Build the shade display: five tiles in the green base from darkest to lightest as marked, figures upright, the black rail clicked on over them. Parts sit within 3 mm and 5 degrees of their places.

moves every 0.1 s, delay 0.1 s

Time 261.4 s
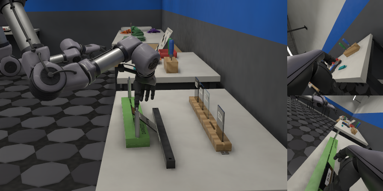C517 R497593540486599507511495599079t515502625i525594626m505598625r485595622l463588609e434555472 L444581697533580551438559448096t515512623i526395624m505394625r484394622l460398603e351569610

R499500499507518500500t500502500i500496500m500495500r500495500
R498501499506517500500t500502500i500499500m500501500r500498500
R499501500506517500500t500508500i500496500m500501500
R499501500507517500500t500501500i500499500m500498500
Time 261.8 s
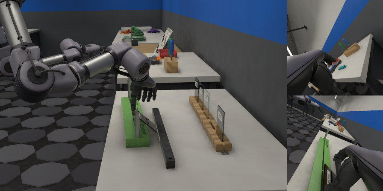C517 R497593540489598519535486592068t515506624i524589626m505589625r486588622l463587609e428553463 L444581697533580551438559448096t515512623i526395624m505394625r484394622l460398603e351569610

R499501499507517500500t500502500i500498500m500498500
R498500499506518501500t500496500i500499500m500498500
R498500500506518501500i500499500m500499500
R498501501507517500500i500501500
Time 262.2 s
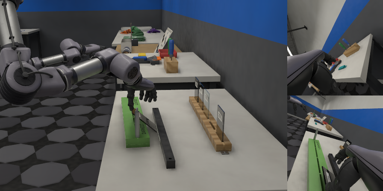C517 R497593540495595530557478579064t515509624i524587625m505588625r486588622l463587609e420553459 L444581697533580551438559448096t515512623i526395624m505394625r484394622l460398603e351569610

R498502500507517500500t500499500i500501500
R498503500506517500500
R498504500506518500500
R498505500506518500500
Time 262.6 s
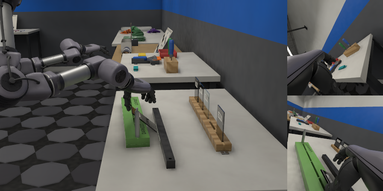C517 R496593540504592540577471558066t515506625i524587625m505588625r486588622l463587609e407558462 L444581698533580551438559448096t515512623i526395624m505394625r484394622l460398603e351569610

R498507500506517500500
R499508500506517500500
R499508500506517500500
R498507501506518500500
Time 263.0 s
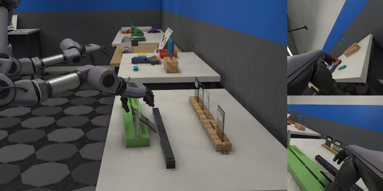C517 R496595540513588545587468537066t515506625i524587625m505588625r486588622l463587609e398561468 L444581698533580551438559448096t515512623i526395624m505394625r484394622l460398603e351569610

R498506501506518500500
R498505501507518500500
R498504501506516500500
R499502501503509500500
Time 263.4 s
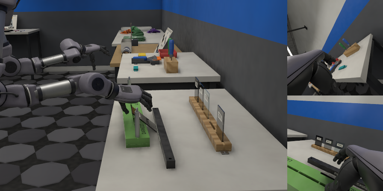C517 R496598541525584549593466510066t515506625i524587625m505588625r486588622l463587609e388565479 L444581698533580551438559448096t515512623i526395624m505394625r484394622l460398603e351569610

hold
hold
R500500499500500500500
hold
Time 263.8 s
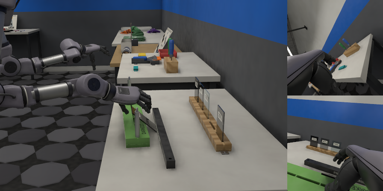C517 R496598541529582549594466502066t515506625i524587625m505588625r486588622l463587609e385566483 L444581698533580551438559448096t515512623i526395624m505394625r484394622l460398603e351569610

hold
R504503499t500501500i500498500m500498500r500498500l501497500
R508507498t500504500i500495500m500495500r500495500l501495500
R510509499m500495500l501495500
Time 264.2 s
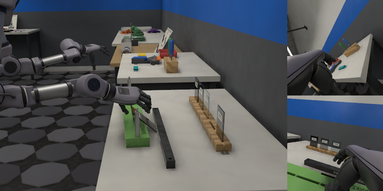C517 R496599541529582549594466502066t515506625i524587625m505587625r486587622l464586609e386566482 L444581698533580551438559448096t515512623i526395624m505394625r484394622l460398603e351569610

R510508500t500504500i500495500m500495500r500495500l501495500
R509504501t500504500i500495500m500495500r500495500l501495500
R508498501500501501500t500504500i500495500m500495500r500495500l501495500
R507493501500501502500t500504500i500495500m500495500r500495500l501495500
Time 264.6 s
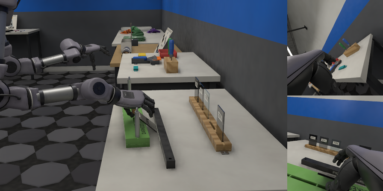C517 R500602541529582549594466502055t515511625i524581625m505581625r486581622l465579609e390566482 L444581698533580551438559448096t515512623i526395624m505394625r484394622l460398603e351569610

R507491501500500503500t500504500i500495500m500495500r500495500l501495500
R508490500499500503500t500504500i500495500m500495500r500495500l501495500
R510490501499500503500t500504500i500495500m500495500r500495500l501495500
R511491501500500503500t500505500i499495500m500495500r500495500l501495500
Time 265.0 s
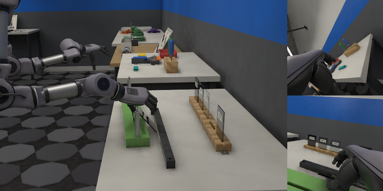C517 R503599541526583549595469501044t515515625i523575625m505575625r487575622l466573609e393567482 L444581698533580551438559448096t515512623i526395624m505394625r484394622l460398603e351569610

R511491501500500503500t500505500i500495500m500495500r500495500l501495500
R510493501t500505500i499495500m500495500r500495500l501495500
R509494501500500502500t500505500i499495500m500495500r500495500l501495500
R508496501500500503500t500505500i499495500m500495500r500495500l501495500
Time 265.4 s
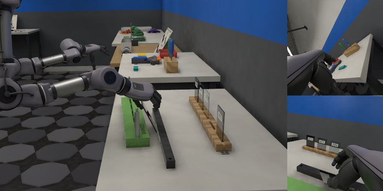C517 R507595541523584548596473501033t515521625i522568625m505568625r487569622l468567609e399567482 L444581697533580551438559448096t515512623i526395624m505394625r484394622l460398603e351569610

R508496501t500506500i499494500m500495500r500495500l501495500
R507498501499500501500t500506500i499494500m500495500r500495500l501495500
R506500501t500506500i499494500m500495500r500495500l501495500
R504500500t500506500i499494500m500495500r500495500l501495500
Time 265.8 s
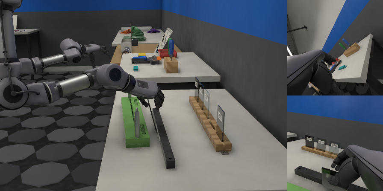C517 R510594542521585548597476502020t515527625i522562626m505562626r488563622l469561609e404567482 L444581698533580551438559448096t515512623i526395624m505394625r484394622l460398603e351569610

R502500500t500506500i499494500m500494500r500495500l501495500
Rt500506500i499494500m500494500r500495500l501495500
Rt500506500i499494500m500494500r500495500l501496500
Rt500506500m500495500r500495500
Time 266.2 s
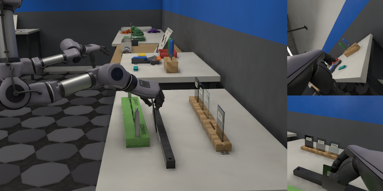C517 R511594542520585548597476502004t515535625i521554626m505555626r488556622l471554609e405567482 L444581698533580551438559448096t515512623i526395624m505394625r484394622l460398603e351569610

Rt500502499m500499499r500495500l500498500
Rt501513495i499492497m500497498r501493500l501496500
Rt503524490i499486494m500495497
Rt504532485i499483492m500493496r500495498
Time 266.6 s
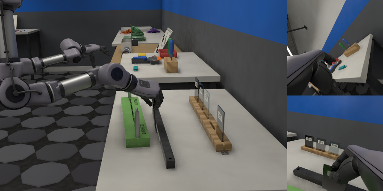C517 R511594542521585548597476502001t515536625i521552626m505552625r489551622l471552610e405567482 L444581698533580551438559448096t515512623i526395624m505394625r484394622l460398603e351569610

Ri499483491r500494497
Ri498481491m500493496
Rm500493497
R500499500
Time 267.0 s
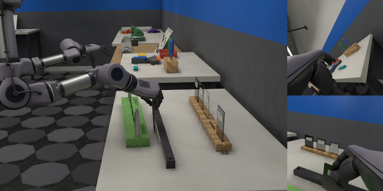C517 R511594542520585548597476502000t515539624i521552626m505551624r489549622l472549610e405567482 L444581698533580551438559448096t515512623i526395624m505394625r484394622l460398603e351569610

R500493500i498480491
R500485500
R501472499500499501500
R504464495499497501500
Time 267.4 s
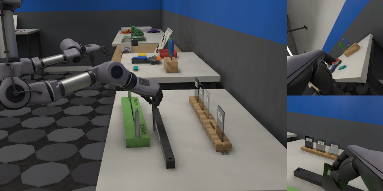C517 R511591542521585548597476502000t515538624i521552626m505551625r489548622l472549610e405566482 L444581698533580551438559448096t515512623i526395624m505394625r484394622l460398603e351569610

R515470482498495502500
R525484468496494503500
R529496461496494503500
R526502465497494502500
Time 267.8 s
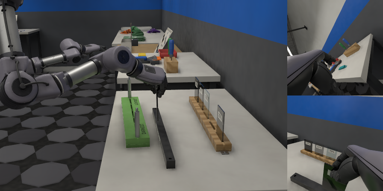C517 R516580535515587546597479508000t515538624i521552626m505551625r489548622l472549610e417559467 L444581698533580551438559448096t515512623i526395624m505394625r484394622l460398603e351569610

R519505474498496502500
R513504482498497501500
R506503492
R502502497
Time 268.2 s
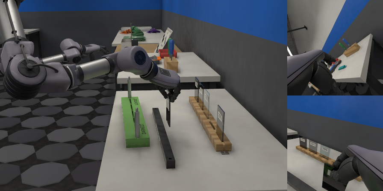C517 R525581523510589544597482516000t515538624i521552626m505551625r489548622l472549610e427547454 L444581698533580551438559448096t515512623i526395624m505394625r484394622l460398603e351569610

hold
hold
R482500498
R463501497m500495497
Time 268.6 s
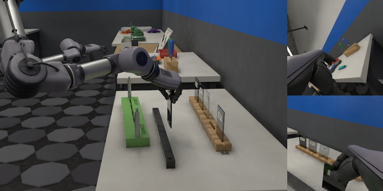C517 R525582522510589544597482516000t515538624i521552626m505551625r489548622l472549610e425546452 L444581698533580551438559448096t515512623i526395624m505394625r484394622l460398603e351569610

R450503495499499500500
R449503495
R451502496500498500500
R455502496500498500500
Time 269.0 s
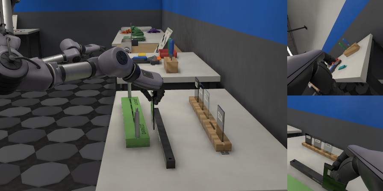C517 R508583521510590543597482516000t515539624i521552626m505551625r489548622l472549610e417540443 L444581698533580551438559448096t515512623i526395624m505394625r484394622l460398603e351569610

R473505498
R490508500
R500508503
R501506503
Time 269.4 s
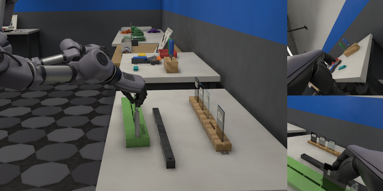C517 R495585520509590543597481518000t515539624i521552626m505551625r489548622l472549610e409537438 L444581698533580551438559448096t515512623i526395624m505394625r484394622l460398603e351569610

R500505499502500500500
R500504496504500500500
R500503495
hold
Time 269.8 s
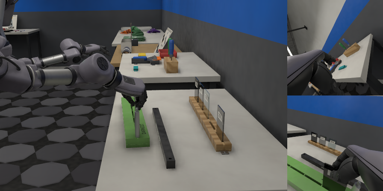C517 R495587520509589545597481518000t515538624i521552626m505551625r489548622l472549610e407538439 L444581698533580551438559448096t515512623i526395624m505394625r484394622l460398603e351569610

hold
hold
R501505498502500501500
R501510496503500501500t503529486i498479490m500495498r500494497
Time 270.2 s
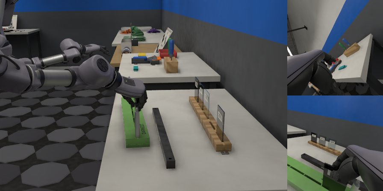C517 R495587519509588546597481517000t515539624i521552626m505551625r489548622l472549610e407537438 L444581698533580551438559448096t515512623i526395624m505394625r484394622l460398603e351569610

R500511497503500500500
R500508498
R500504500
hold
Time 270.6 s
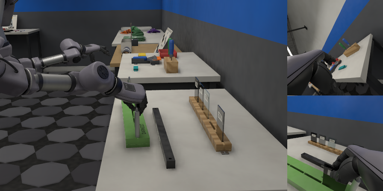C517 R495591519509587549597481517000t515539624i521552626m505551625r489548622l472549610e406539439 L444581698533580551438559448096t515512623i526395624m505394625r484394622l460398603e351569610

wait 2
R500502500t501515495i499489496m500498499r500497499
R500503500t500499500i500499500m500499500r500499500
Ri500501500m500501500r500501500l500501500
hold
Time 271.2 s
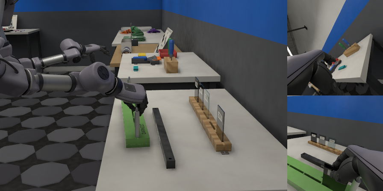C517 R496591518509587549597480517000t515538624i521553626m505551625r489549622l472549610e406539440 L444581697533580551438559448096t515512623i526395624m505394625r484394622l460398603e351569610

R499501500t500500499i500501500m500502500r500502500l500502500
Ri500505501m500502500r500502500l500502500
Rt500497499i501508499m500505500r500505500l499504500
Rt499493500i501514498m500509500r499509500l497514501
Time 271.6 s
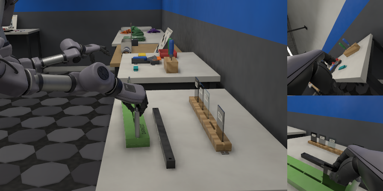C517 R496591518509587549597481517003t515535624i521552626m505553625r489550622l471550609e406539440 L444581698533580551438559448096t515512623i526395624m505394625r484394622l460398603e351569610

Rt499490500i501514497m500512500r499513500l497515500
Rt500494501i501509500r499509499
Rt500498500i500502501r499508500
Rt500501500l500502500
